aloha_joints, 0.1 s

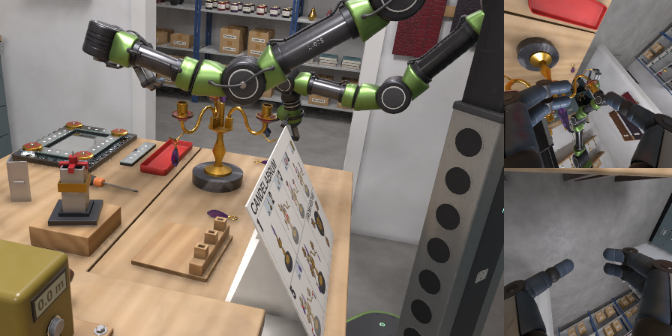R joints -35 31 64 -15 -108 -10, 607 90 38, 43 15 -89, 60 69 40, 38, tips 0 -28 130, 12 28 131, -12 28 132. L joints 52 48 58 84 -105 136, 565 547 297, 15 -72 -67, 79 -33 53, 44, tips 0 31 129, 12 -30 131, -12 -30 131. Torso joints 634. Base. Camera -645 1080 602, 74 -54 -39, -55 -83 9
[0.913, 0.837, 1.016, 1.459, -1.840, 2.372, 0.35, 0.000, 0.031, 0.129, 0.012, -0.030, 0.131, -0.012, -0.030, 0.131, -0.605, 0.546, 1.111, -0.256, -1.887, -0.176, 0.31, 0.000, -0.028, 0.130, 0.012, 0.028, 0.131, -0.012, 0.028, 0.132, 0.634, 0.000, 0.000, 0.000]

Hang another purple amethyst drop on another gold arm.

[0.913, 0.837, 1.018, 1.460, -1.840, 2.373, 0.35, 0.000, 0.031, 0.129, 0.012, -0.029, 0.131, -0.012, -0.029, 0.131, -0.623, 0.652, 0.933, -0.005, -1.834, 0.224, 0.31, 0.000, -0.030, 0.130, 0.012, 0.029, 0.131, -0.012, 0.029, 0.131, 0.634, 0.000, 0.000, 0.000]
